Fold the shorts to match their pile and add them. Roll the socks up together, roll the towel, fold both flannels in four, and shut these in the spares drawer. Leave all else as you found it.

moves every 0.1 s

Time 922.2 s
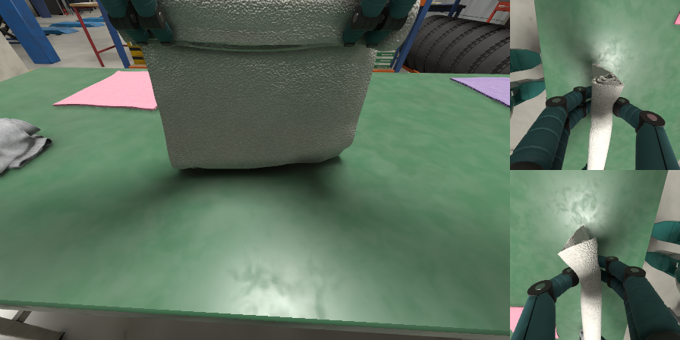C543 R525507302496600500500500400010t500479645i512505647m488507646e587419268 L475507302503600500500500600008t500523645i512498645m488498646e406433274 E500543

R501511514501501499500 L499511513
R501510514 L499510515501500500500e505504504
R500510516501500500500 L499510517
R501510518 L499510518501500500500
R501510518501500500500 L499511518
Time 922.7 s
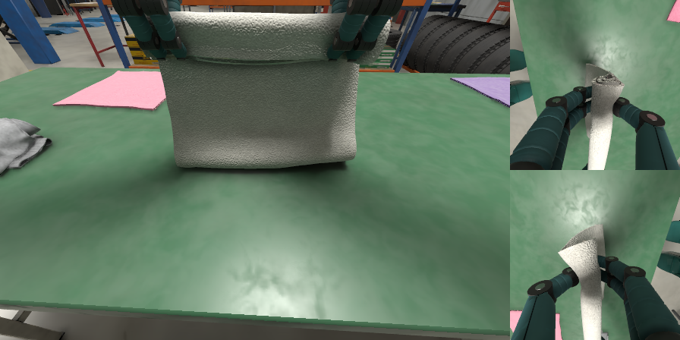C543 R525512311497600501499501400010t500479645i512505646m488507646e584424272 L475512311503600501501499600008t500524645i512498645m488498646e408436276 E500543

R500510517502500500500 L499511517502500500500
R500511517 L499511517
R501512517502500500500 L499512516
R501513516 L499513516502500500500
R501514515502500500500e492507505 L500513515
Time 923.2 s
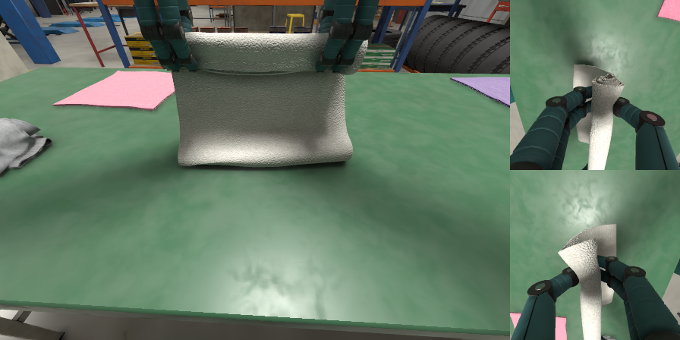C543 R525518319497600504500504400010t500479645i512505646m488507646e581429276 L475518320503600504501496600008t500524645i512498645m488499646e411441279 E500543

R500514515 L499514515502500500500
R500514514502501500500i500482491 L499514515502500500500
R501515514502501499500 L499516514502500500500
R501514515502500499500 L500515515
R500514514502500500500 L499515514502500500500
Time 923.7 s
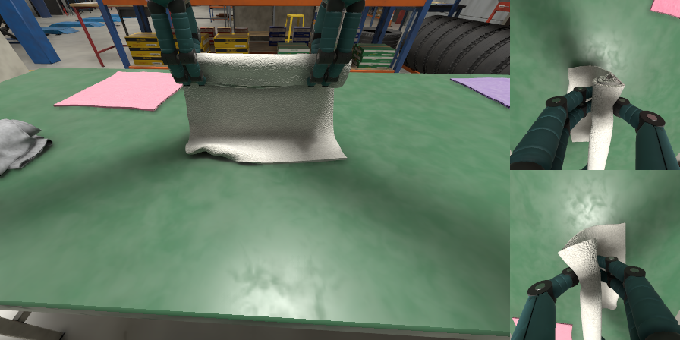C543 R525526327497600507499507400010t500479645i512504646m488506646e577435279 L475526327503600507501493600008t500524645i512498645m488499646e415446281 E500543

R500515514502500500500 L499515513502500500500
R500515514503500500500 L499514513502500500500
R501515513 L499514514503500500500
R501514513503500500500 L500515514
R500513513503500500500 L500514513503500501500
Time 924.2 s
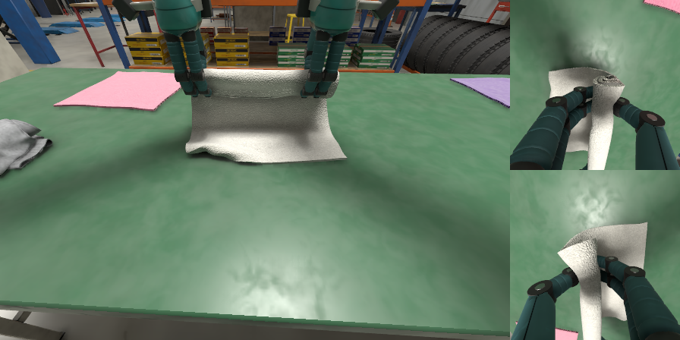C543 R525533334497599511499511401010t500479646i512504646m488506646e574441281 L475533335503599510501490599008t500524645i512498645m488499646e418452283 E500543

R500514512503500500500 L499514512504500501500
R500513512504500500500 L499514512503500500500
R501513512504500500500 L499514512503500500500
R501513512503500500500 L500512512504500500500
R500513511503500500500 L500512510503500500500
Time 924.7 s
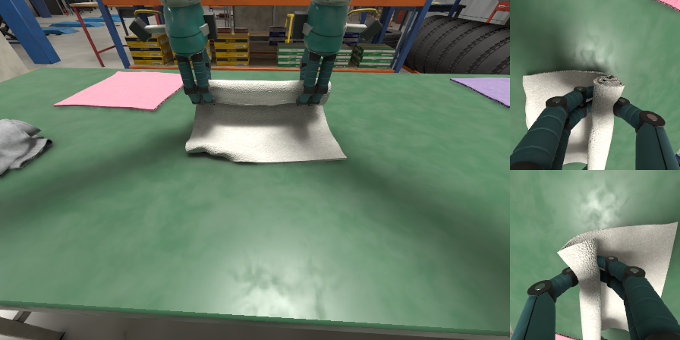C543 R525540341497599516500516401010t500478646i512504646m488506645e571447283 L475540341503599516500484599007t500524645i512499645m488499646e421457284 E500543

R500512510503500500500 L499512510503500500500
R500511510503500500500 L499512510503500500500
R500511509503500500500 L500511509503500500500
R501511509503501500500 L500511508
R501510508 L499509508502500500500m500516491
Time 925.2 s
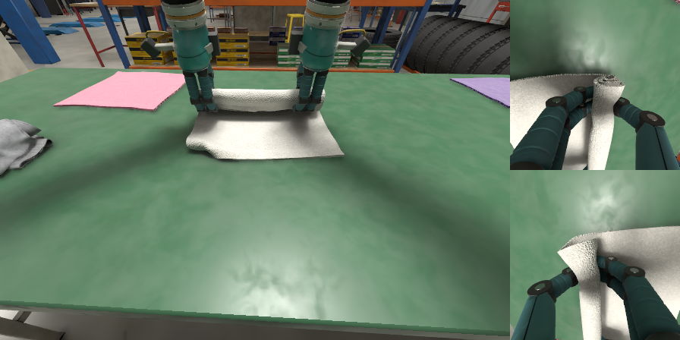C543 R525546346497598520499520402009t500478646i512504646m488506645e569452285 L475546346503598520500480598007t500524645i512499645m488499646e424461285 E500543

R500509507502500500500 L500508507502501500500
R500505504 L499506504
hold
R500500500
hold
R500500501500500500500t500524489i500484492m500485493 Lt500476490i500514493m500515492
